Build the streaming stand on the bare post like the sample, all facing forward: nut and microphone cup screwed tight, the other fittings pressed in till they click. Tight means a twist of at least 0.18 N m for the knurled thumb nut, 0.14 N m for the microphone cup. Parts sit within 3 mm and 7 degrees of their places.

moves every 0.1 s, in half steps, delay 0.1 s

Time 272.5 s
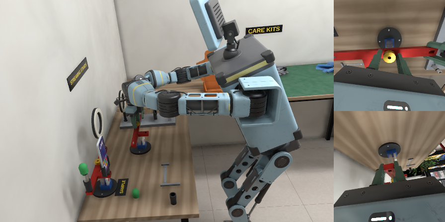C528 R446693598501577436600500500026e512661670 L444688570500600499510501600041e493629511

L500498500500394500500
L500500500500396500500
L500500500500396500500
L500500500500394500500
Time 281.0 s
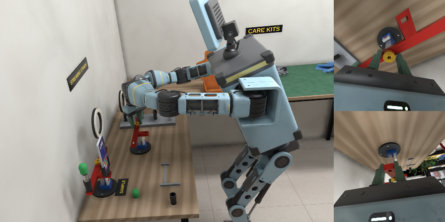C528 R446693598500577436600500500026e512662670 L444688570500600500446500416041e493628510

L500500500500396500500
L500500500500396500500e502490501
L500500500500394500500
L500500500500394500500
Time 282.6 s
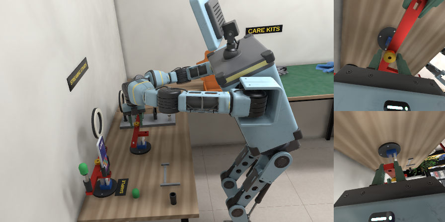C528 R446693598500577436600500500026e512661670 L444688570499600499598501521030e493625511

hold
L498500499500508500500
L498500499500544500500
L498500499500582500500
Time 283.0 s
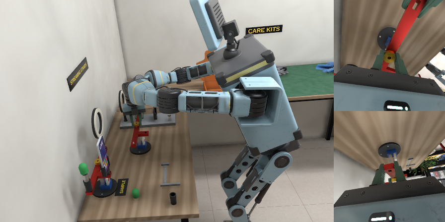C528 R446693598500577436600500500026e512661670 L444688570499600499599501515029e493625511

L498500499500602500500
L498500499500606500500
L498500499500606500500
L498500499500604500500
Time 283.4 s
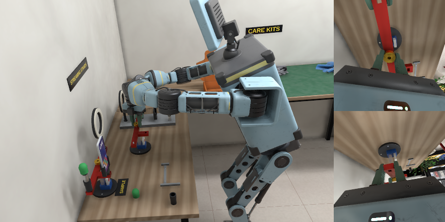C528 R446693598500577436600500500026e512661670 L444688570499600500582500443029e493626511

L498500499500604500500
L498498499500606500500
L498498499500606500500
L498498499500606500500
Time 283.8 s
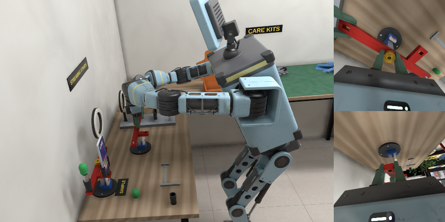C528 R446693598500577436600500500026e512661670 L444688570500600500517500402029e493627511

L498498499500606500500
L498498499500604500500
L498498499500606500500
L500498500500606500500
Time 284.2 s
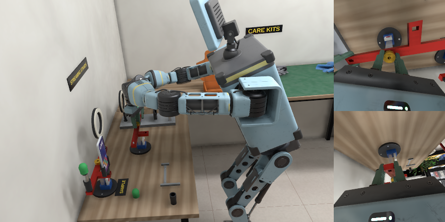C528 R446693598500577436600500500026e512661670 L444688570500600500442500419029e493628511

L500498500500604500500
L500498500500604500500
L500498500500606500500
L500498500500606500500
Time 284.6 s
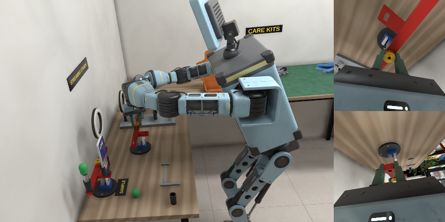C528 R446693598501577436600500500026e512661670 L444688570500600499401500484029e493629511

L500498500500606500500
L500498500501606498500
L500498500501606498500
L500498500500606500500
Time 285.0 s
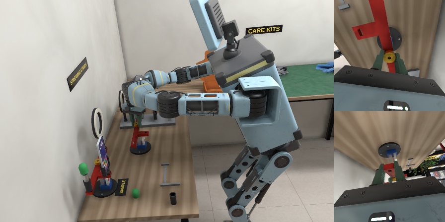C528 R446693598501577436600500500026e512661670 L444688570500600499420500560029e493629511

L500498500500604500500
L500498500500606500500
L500498500500606500500
L500498500500606500500
